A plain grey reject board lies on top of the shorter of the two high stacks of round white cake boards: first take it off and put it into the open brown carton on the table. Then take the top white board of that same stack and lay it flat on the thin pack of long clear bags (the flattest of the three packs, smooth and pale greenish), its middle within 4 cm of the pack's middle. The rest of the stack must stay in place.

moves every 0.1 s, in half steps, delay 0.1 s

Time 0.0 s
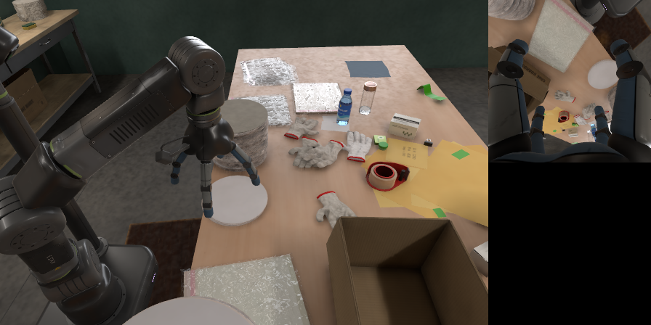C541 R479615368500600500507500600150t500414647i586500647m500586647r414500647e407595331

hold
Ri503500499r497500499
Ri511500495r489500495
Ri517500491r483500491
Ri521500487r479500487
Ri517500489r483500489
Ri511500492r489500492
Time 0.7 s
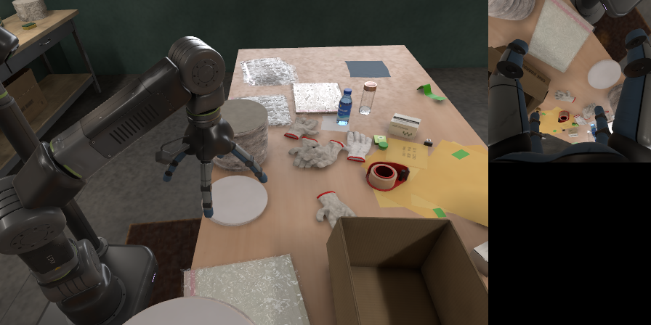C541 R479615368500600500507500600150t500414647i604500637m500586647r396500637e407595331

Ri507500494r493500494
Ri504500496r496500496
hold
R500498500499500497500
R497494501497500495500
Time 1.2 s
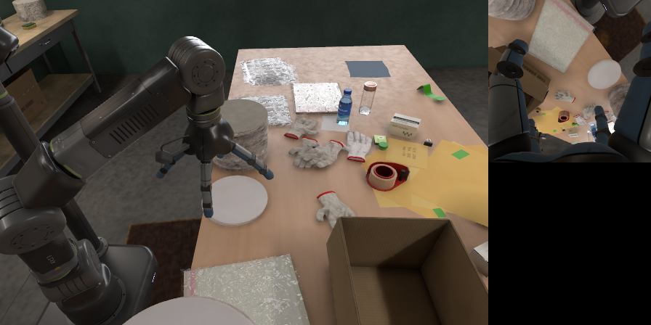C541 R479615368500600500507500600150t500414647i614500629m500586647r386500629e407595331

R496488505496500488500
R497482509491498482500
R501478517487496475500
R506474527482492471500
R512474540479490468500
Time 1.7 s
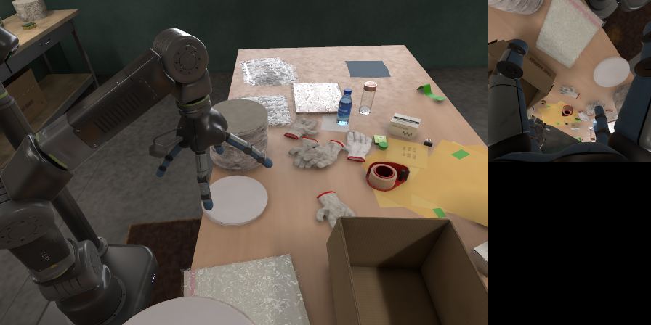C541 R479612370513599494506505600150t500414647i614500629m500586647r386500629e402593332

R520478549477486469500
R528484556476482471500
R532488561473480472500
R537492567473476474500
R540494570472476476500
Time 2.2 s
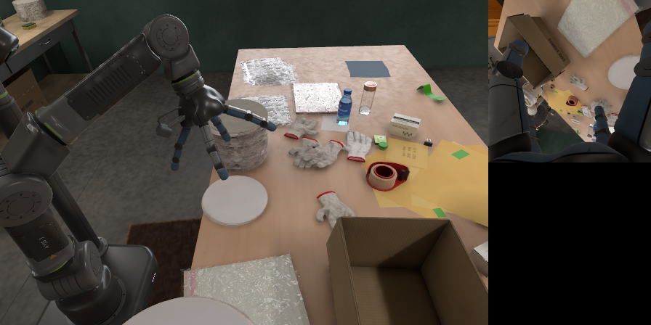C541 R485607381538590479496524597150t500414647i614500629m500586647r386500629e397591342

R542500575473474478500
R544502578475472481500
R545506580475470481500
R548510584474470483500
R547516587473468485500e504516569
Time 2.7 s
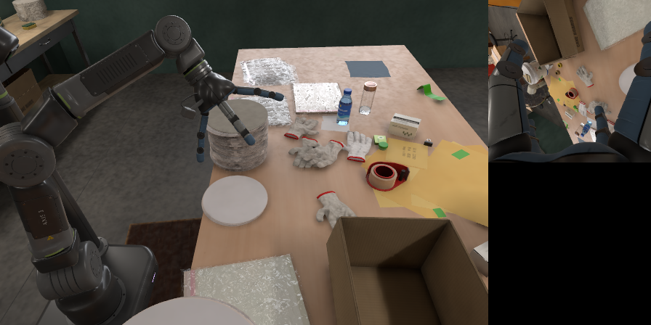C541 R496607399557577472481546587150t500414647i614500629m500586647r386500629e391591365

R546520589475468487500e516516554
R544522589477466488500e520514540
R543524592477466488500e519516544
R542528594476464490500e520518540
R540532596478464490500e522520541
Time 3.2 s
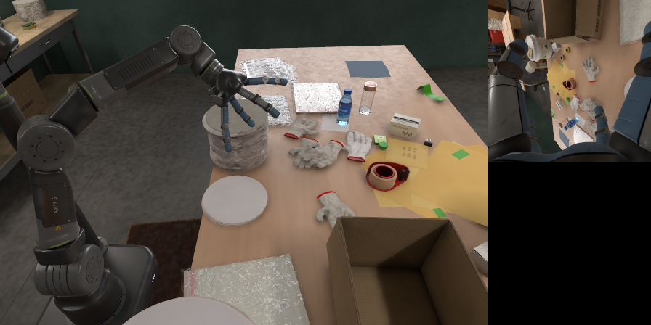C541 R507612422572564475465566566150t500414647i614500629m500586647r386500629e394595381

R537536597480464491500e524520535
R534538600480464491500e524520535
R532540599479462493500
R530540601481462494500
R527542602481460494500e525524532
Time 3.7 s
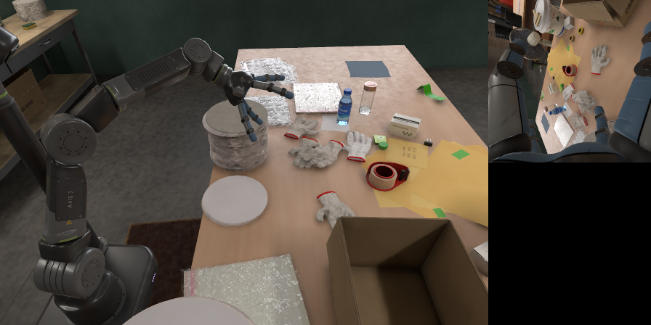C541 R515620443581557486454577544150t500414647i614500629m500586647r386500629e399599388

R523544602484460492500e527524528
R520546604484460492500e530522523
R516546604485460493500
R514546604485460493500
R509546604487460494500
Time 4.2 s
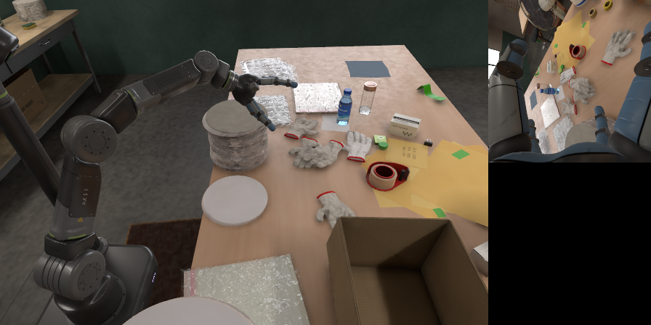C541 R520630467585552504448584518150t500414647i614500629m500586647r386500629e405605396

R506546603489458494500
R501544604490458492500
R500542601492458491500
R495542602492458491500
R495536597495458490500
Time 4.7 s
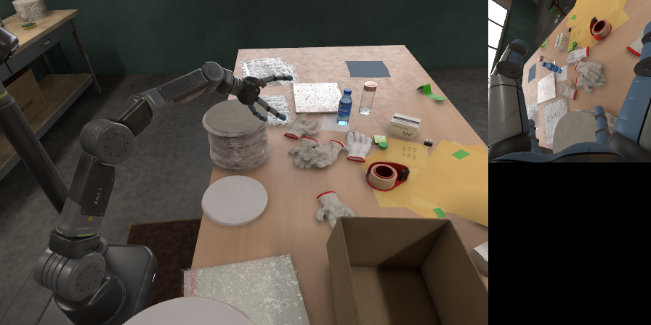C541 R520640492583548528452587493150t500414647i614500629m500586647r386500629e411613402

R492534594497458491500e536530512
R492528586499462489500e537530508
R494522576499466489500
R494516561501472490500
R496512543501480492500
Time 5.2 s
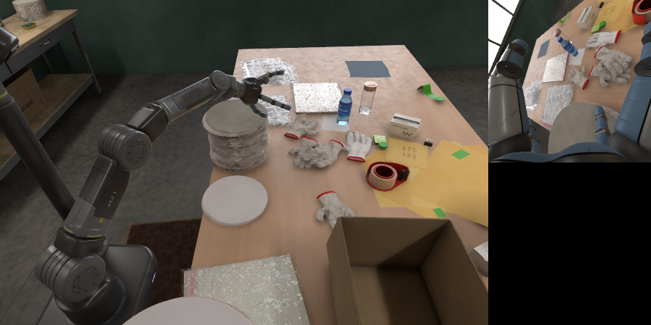C541 R518647513575543551463590478150t500414647i614500629m500586647r386500629e419620406

R496508530502484494500
R498506525501488496500
R499502516501490496500
R499502510
hold
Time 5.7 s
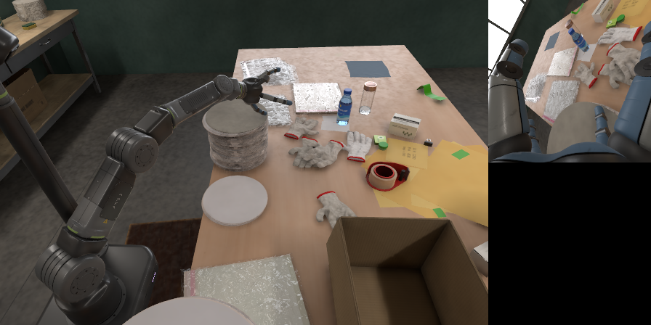C541 R517648520571539559470592475150t500414647i614500629m500586647r386500629e422624407

hold
R500502500
R504512501
R505522504
R505528504
R501522503
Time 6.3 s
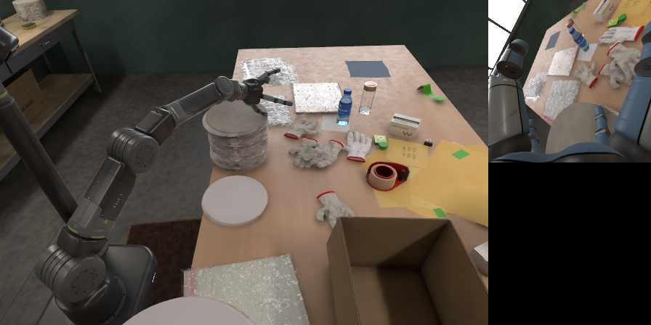C541 R518650520570539559470592475150t500414647i614500629m500586647r386500629e423625407

R500518500
R500516500
Rm500507497
Rm500510497
Rm500512496
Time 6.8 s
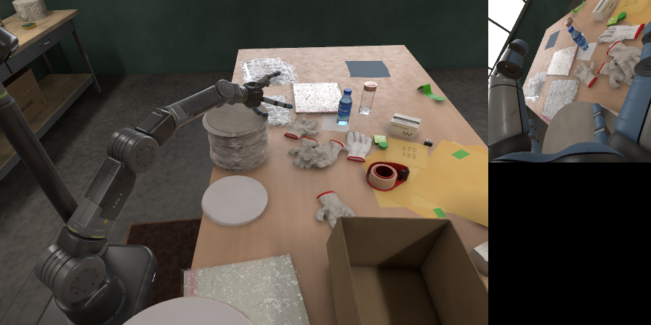C541 R518653520570539559470592475148t500414647i614500629m500578649r386500629e422625407

Rm500514495
Rm500515494
R502508501m500516493
R511498499m500517493
R520490496m500518492
R530492491m501517492
R533500490m502514493
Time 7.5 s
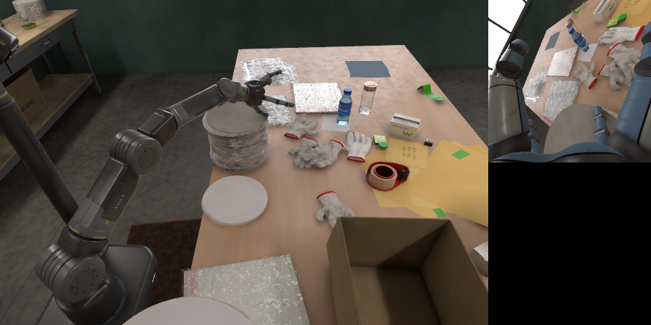C541 R520651520570539560470592475150t500414647i614500629m498587646r386500629e424626407

R526508492m503510495
R516512495m502506497
R499504502m500494503
R491502503m499490505
R482500504m499490505
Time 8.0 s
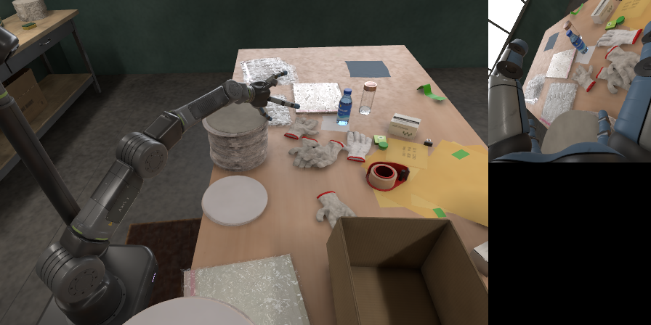C541 R524652519570539559470592475150t500414647i614500629m501594643r386500629e427628407

R477500505
R474500508
R470500509
R458500511m500499500
R447502514
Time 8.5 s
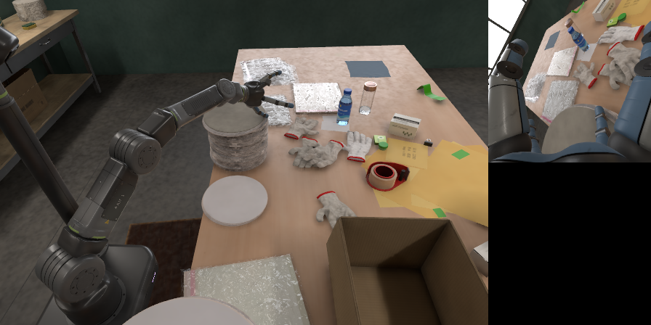C541 R517652521570539559470592475150t500414647i614500629m500586647r386500629e422625407

R445502513
R449500513
R459500509m499502499
R465500509m499503499
R477500505
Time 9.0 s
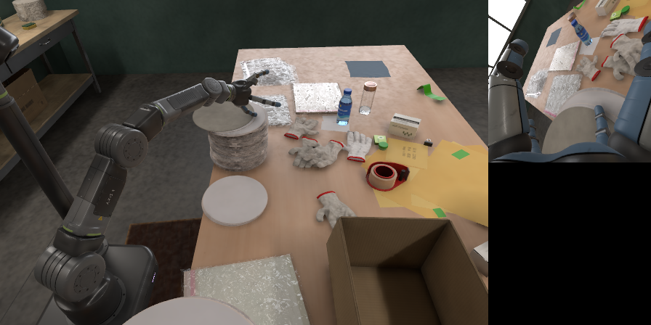C541 R507652523570539559470592475150t500414647i614500629m500584647r386500629e415621408

R486496504
R496486501
R500478500
R503480499e516500491
R502490501m500499500e521500488
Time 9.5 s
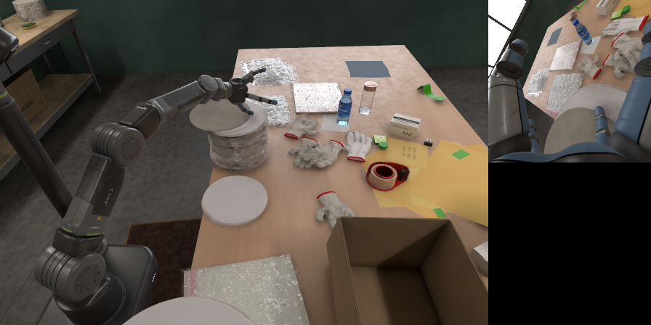C541 R504649524570539559470592475150t500414647i614500629m500586646r386500629e414620408

Re525502487
Re523502489
Re523502489
Rm500501500e523502489
Re525504487
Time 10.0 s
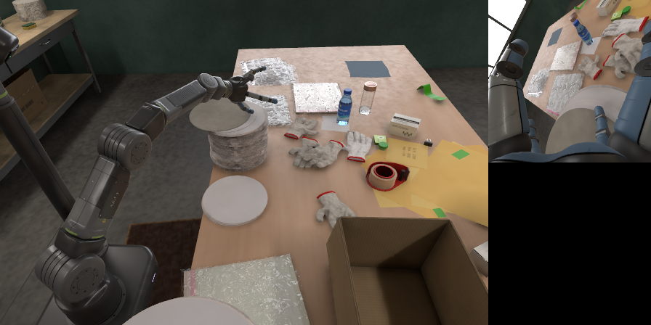C541 R505649524570539559470592475150t500414647i614500629m500585646r386500629e419620405

Re525506487
R490498499500502500500t500505500m500494500
R466494499500506500500t500510500m500489500e492486493
R435492499500510500500t500512500m500488500
R408488499500514500500t500510500m500489500
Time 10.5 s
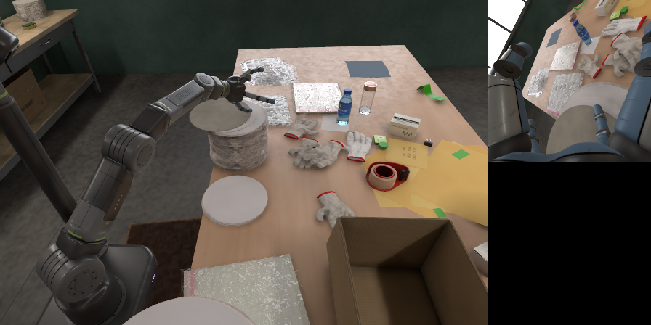C541 R501648524572539558470592475141t500422647i614500629m500578647r386500629e422620403

R387490496501516498500t500507500m500488500
R377492495501518498500t500505500m500488500
R375496494501518498500t500505500m500488500
R375500496501520498500t500506500m500488500
R373504495501520498500t500507500m500495500
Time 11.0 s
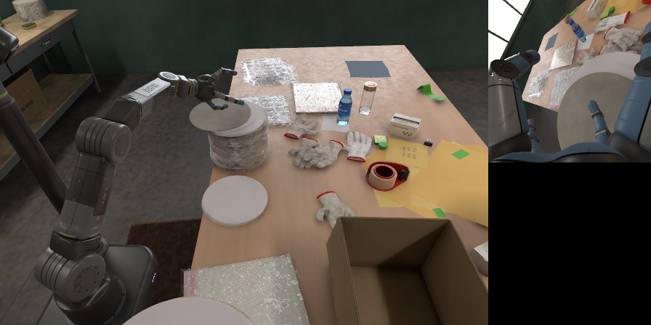C541 R472646522580537547468593481109t500434647i614500629m500559647r386500629e407612403

R372506497501518498500t500508500m500495500
R373508495501518498500t500508500
R375510496501518498500t500498500m500496500
R377518497501520498500t500508499i499500501m500481497r501500501
R386534495501520496500t500501500i501500500m501500500r499500500
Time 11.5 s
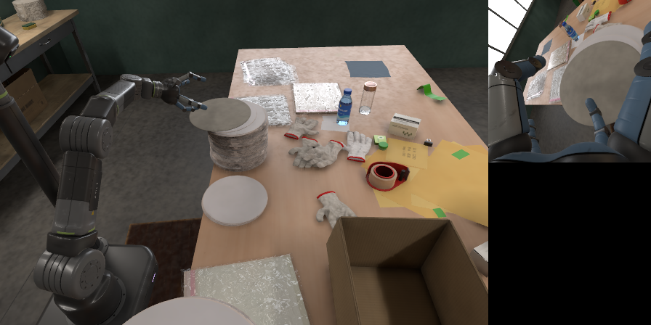C541 R446648521586536537467593486097t500440647i614500629m500553647r386500629e397612406

R404560497502520494500t500504499m500504500
R442588497503518491500t500503500m500507501
R477602499502514488500t500502500i499500501m500504500r501500501
R498598499502512488500
R500578500501508492500m500502500e503544530
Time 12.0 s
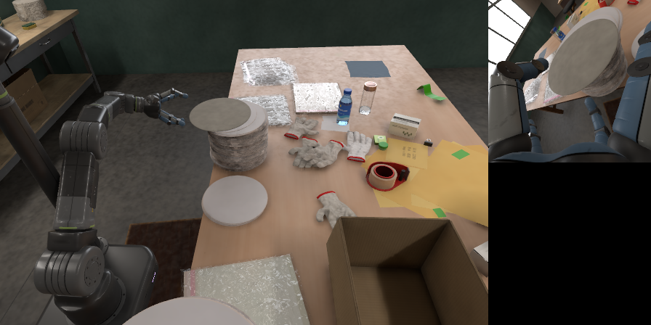C541 R431664519592530525471596492090t500447647i615500629m500553646r385500629e388621416

R500554500502506494500e508534522
R503530499e511520512
R502514501
hold
hold
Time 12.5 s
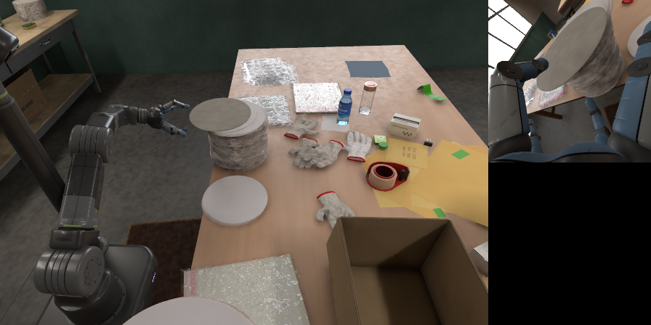C541 R431674519594526522475597494092t500446647i615500629m500554646r385500629e389628421

R500500500
hold
Rt500504500m500495500
R502500501t500505500
R504500499t500505500m500495500
R506498500t500505500m500495500
R506498500t500505500m500495500
R506498500t500505500m500495500
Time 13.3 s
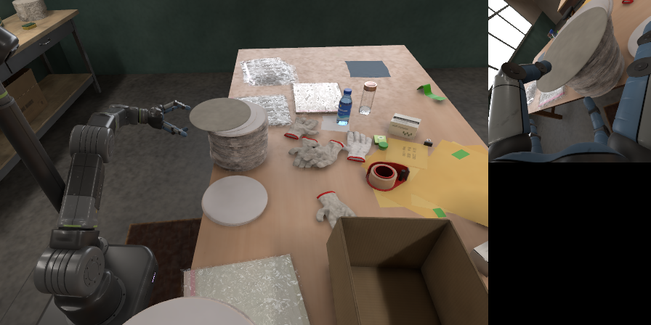C541 R432674519594526522474597494079t500453647i615500629m500548646r385500629e389628421

R506500500t500505500m500495500
R506500500t500505500m500495500
R506500502t500505500m500495500
R506500500t500505500m500495500
R506500500t500505500m500495500
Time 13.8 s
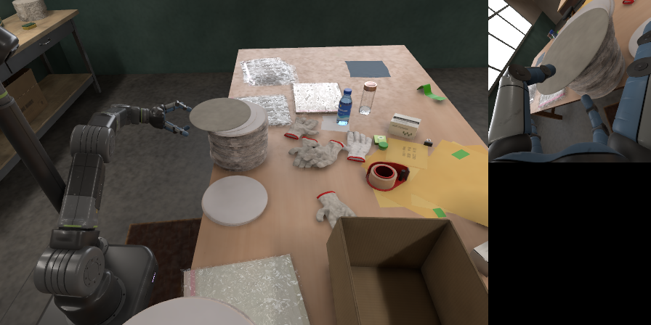C541 R433674519594526522474597494065t500461647i615500629m500541647r385500629e390628420

R506500500t500505500m500495500
R508500501t500505500m500495500
R508500501t500505500m500495500
R510500501t500505500m500495500
R508500501t500505500m500495500
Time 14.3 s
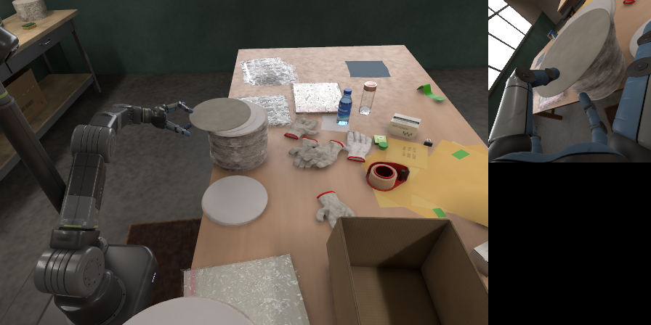C541 R435674520594526522474597494048t500469647i615500629m500533647r385500629e391628420

R511500499t500505500m500495500
R509500499t500505500m500495500
R508500501t500505500m500495500
R506500500t500505500m500495500
Rt500505500m500495500
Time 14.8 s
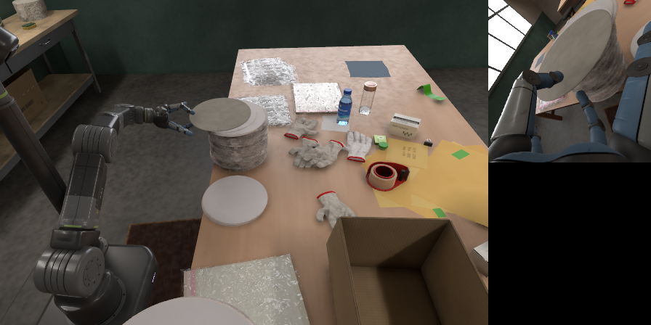C541 R437674520594526522474597494035t500476647i615500629m500527647r385500629e391628420

R504500499t500505500m500495500
Rt500505500m500495500
R504500501t500505500m500495500
Rt500505500m500495500
Rt500505500m500495500
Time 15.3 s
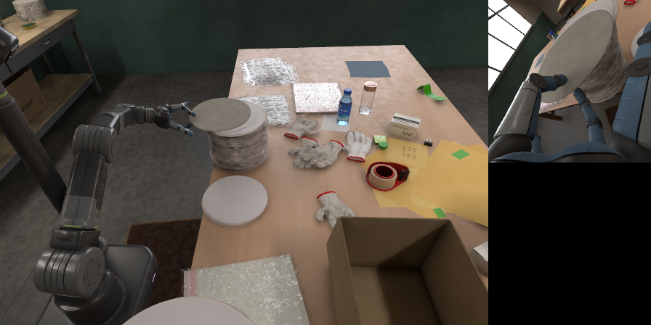C541 R438674520594526522474597494020t500484647i615500629m500520647r385500629e392628420

Rt500505500m500495500
Rt500505500m500495500
Rt500505500m500494500
Rt500505500m500494500
Rt500500499m500494499
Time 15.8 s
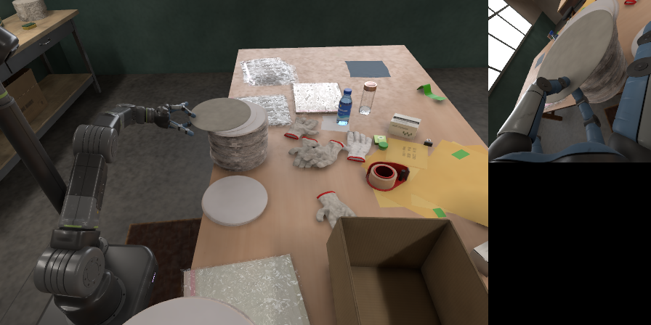C541 R438674520594526522475597494006t500490647i615500629m500512647r385500629e392628420

Rt500499499m500494499
Rt500501499
Rt500511495i499500501m500490494r501500501
Rt500519489i496500503m500479485r504500503
Rt500525483i493500506m500470475r507500506
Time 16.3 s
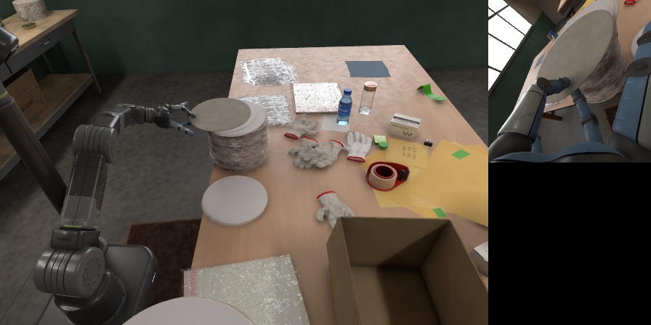C541 R438674520594526522475597494000t500492646i613500630m500507646r387500630e392628420

R496500499t500523484i494500505m500470476r506500505
R488496498t500522485i494500505r506500505
R479484495i494500505r506500505
R470460494i493500505r507500505
R473432493
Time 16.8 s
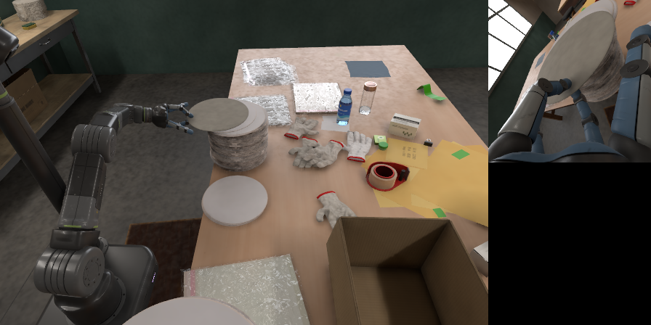C541 R435672519594526522475597494000t500494646i605500637m500506646r395500637e391627420

R480404496
R491384495i497500502r503500502
R497374491500502500500
R513382481m500472478
R539404458500506500500
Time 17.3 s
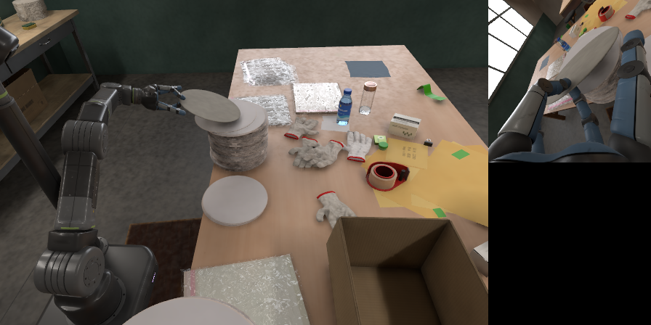C541 R432648517594526522474596494000t500493646i600500641m500505644r400500641e389621415

R567430438499510502500
R584456425499512502500t500523484m500474480
R592474419499512502500
R596488416499512502500
R596494416499512502500
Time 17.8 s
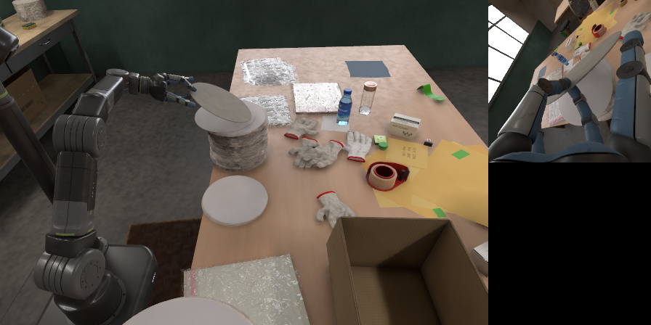C541 R449636502595528514473596496000t500493646i599500641m500505644r401500641e395610404

R596496416499512502500
R596496416499512502500
R596494416499512502500
R596496416501512504500
R594496415501512504500
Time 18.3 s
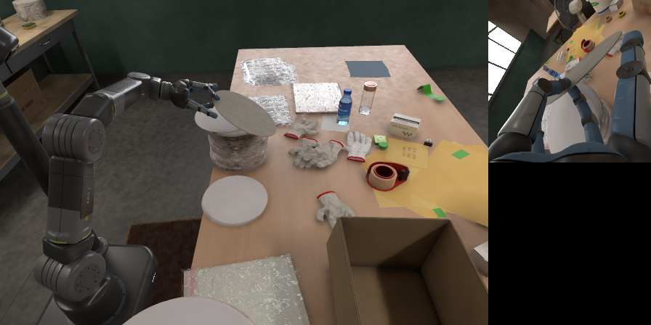C541 R471634483596529505471596498000t500493646i599500641m500505644r401500641e400601391

R591494412499510502500
R587494409499510502500t500524483m499474481
R586494406499510502500
R585496404501510504500
R581494403501508504500
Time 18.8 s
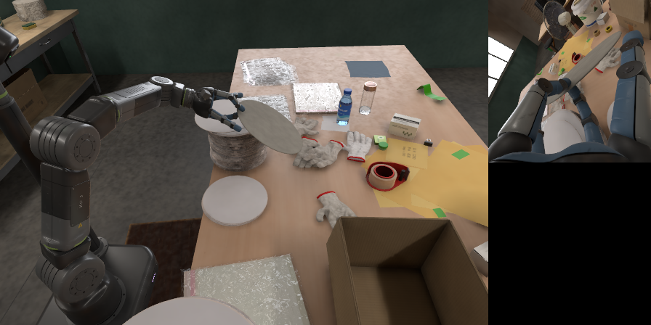C541 R492633462595531497469595501000t500493646i599500641m500505644r401500641e403596380

R575494401501508504500
R574494398499508502500
R571496395499508502500
R570496393501508504500m500475482
R566496391501506504500
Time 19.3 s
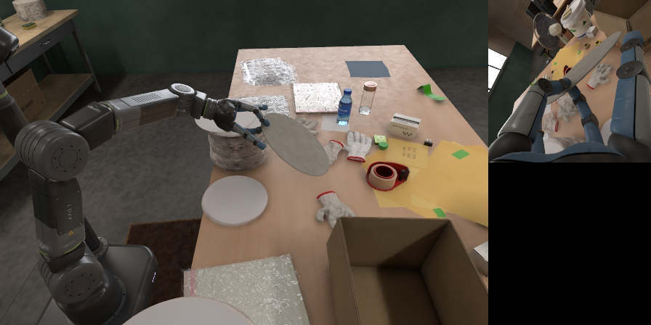C541 R510633438594534492466594503000t500493646i599500641m500505644r401500641e402593370

R563494388501506504500
R559494387499506502500
R557496386501506503500
R553496385501504503500
R549496384501504504500
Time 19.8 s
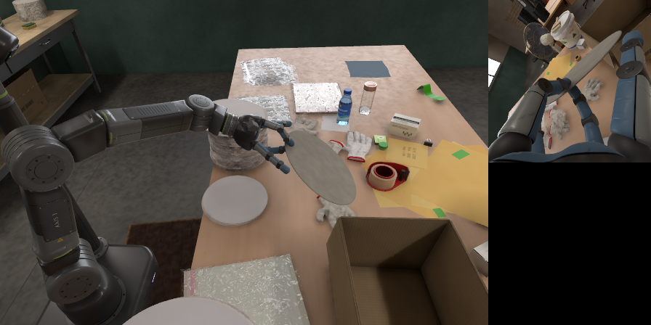C541 R524632412592537487463593505000t500493646i599500641m500505644r401500641e399591362

R546494382
R546496382501504504500
R544494380
R546494381501502504500t500525482m499476483
R544494380501502504500
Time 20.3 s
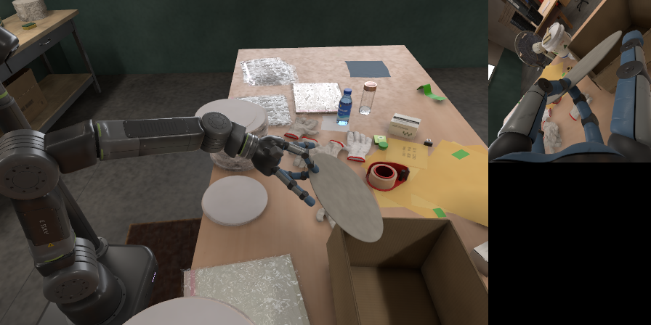C541 R535631385591540485461592507000t500493646i599500641m500505644r401500641e397590357

R544496382501504504500
R543496384
R540496393501502503500
R535496406501502503500
R526496429
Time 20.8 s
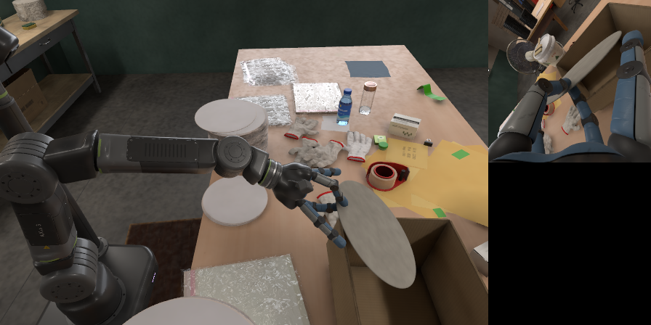C541 R545630359589543484458590508000t500493646i599500641m500505644r401500641e399591354

R519498449
R512498470
hold
hold
hold
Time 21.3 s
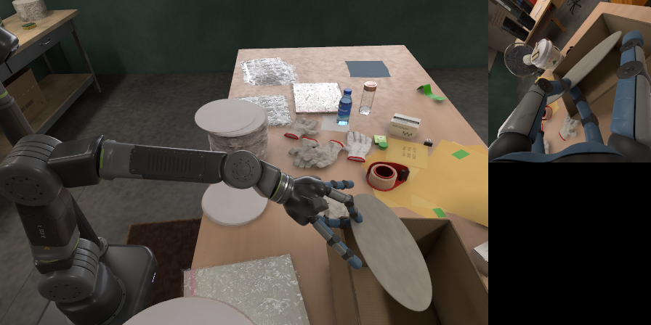C541 R549629350589543484457590508000t500493646i599500641m500505644r401500641e403591353

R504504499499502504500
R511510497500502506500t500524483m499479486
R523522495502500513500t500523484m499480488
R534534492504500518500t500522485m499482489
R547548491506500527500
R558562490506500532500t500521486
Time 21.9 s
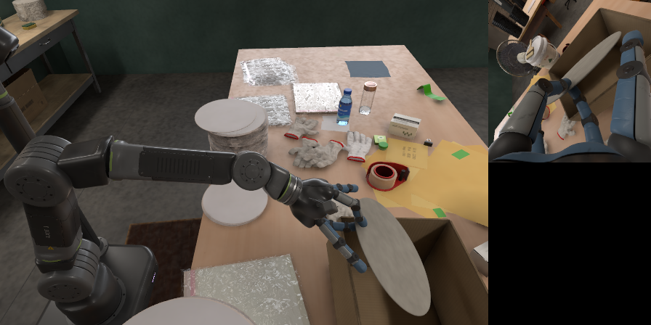C541 R552633349585550483451587509000t500493646i599500641m500506645r401500641e408593353

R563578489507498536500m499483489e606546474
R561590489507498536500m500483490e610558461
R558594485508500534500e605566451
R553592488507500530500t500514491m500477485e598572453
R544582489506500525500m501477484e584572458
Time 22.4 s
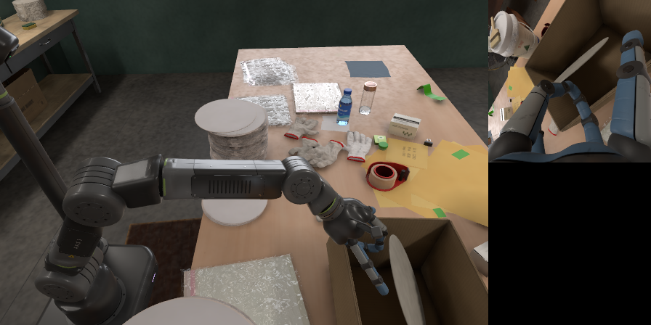C541 R565652347568572487429569513000t500499643i599500641m499507646r401500641e432604347

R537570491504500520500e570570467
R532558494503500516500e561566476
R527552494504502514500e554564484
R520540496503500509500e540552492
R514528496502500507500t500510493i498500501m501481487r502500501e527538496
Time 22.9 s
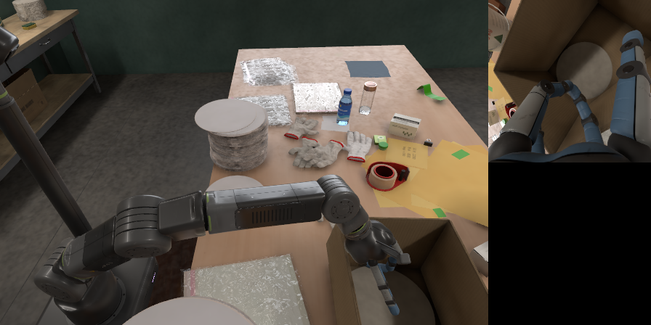C541 R574668345555583490419556515000t500498644i599500641m499507646r401500641e448620340

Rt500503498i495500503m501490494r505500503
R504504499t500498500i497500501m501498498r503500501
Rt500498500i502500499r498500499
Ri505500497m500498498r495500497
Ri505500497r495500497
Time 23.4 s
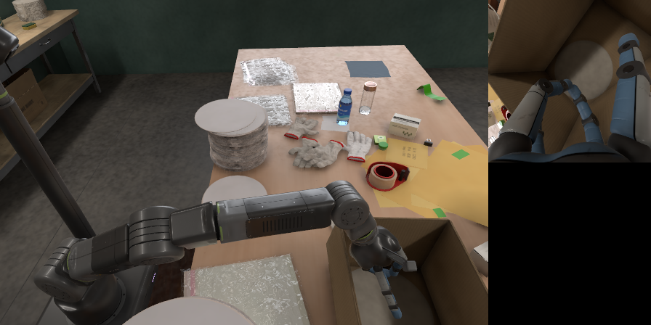C541 R576672344552585490417553516000t500495645i596500643m500508646r404500643e452625340

Rt500499500i504500497m500499499r496500497
R496492501t500485505i505500497m500514504r495500497
R489480503t500456506i512500491m500542506r488500491
R480460504499500497500t500441501i510500492m500554503r490500492
R470442509497500495500t500456498i506500495m500550498r494500495
